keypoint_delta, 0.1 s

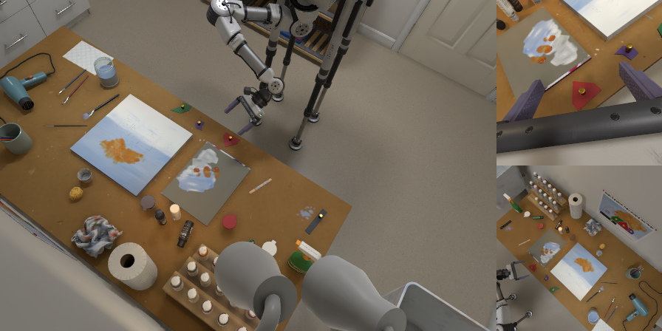R 47 1184 806, -70 59 -39, -48 1 88, 110. Base. Camera 2065, 8 89 45, 100 -9 0

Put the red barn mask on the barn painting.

R502525491488499505500498512 B500500500
